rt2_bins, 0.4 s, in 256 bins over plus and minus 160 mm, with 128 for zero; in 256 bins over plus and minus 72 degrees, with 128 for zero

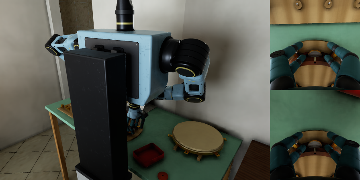R 231 89 59, 0 -1 -100, -99 12 0, 56, tips 19 -36 131, 19 36 131, -19 32 131, -19 -32 130. L 267 398 61, 0 0 -100, 99 -11 0, 56, tips 19 36 131, 19 -36 131, -19 -32 131, -19 33 131. Base. Camera -471 -414 651, 75 54 -38, 58 -81 0

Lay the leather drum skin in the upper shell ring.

0 142 90 163 128 128 128 128 128 128 128 128 128 128 128 129 128 128 127 128 139 94 163 128 128 128 128 128 128 128 128 128 128 128 127 128 128 129 128 128 128 128
